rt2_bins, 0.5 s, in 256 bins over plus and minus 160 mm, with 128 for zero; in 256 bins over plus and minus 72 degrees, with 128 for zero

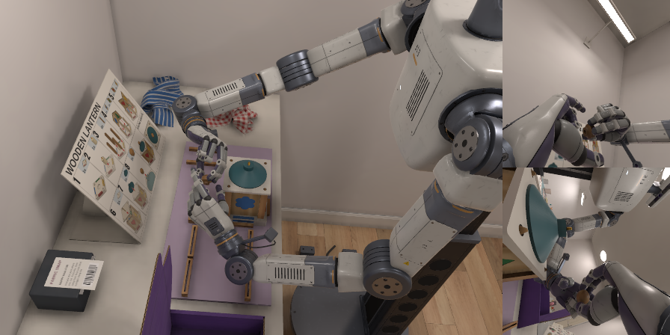R 548 29 217, 7 92 -39, -79 29 54, 18, tips 15 28 124, 24 62 125, 6 62 125, -9 40 60, -20 39 54. L 549 43 216, 27 -96 4, -60 -20 -77, 56, tips 15 2 124, 15 -95 125, 7 -43 74, -10 -40 66, -22 -39 59. Base. Camera 477 733 997, -3 -69 -72, -100 -4 8

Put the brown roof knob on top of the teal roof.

0 109 103 152 100 130 156 245 128 128 128 128 128 128 128 128 128 128 128 128 128 128 128 104 143 126 154 135 133 106 128 128 128 128 128 128 128 128 128 128 128 128 128 128 128 128 128 128
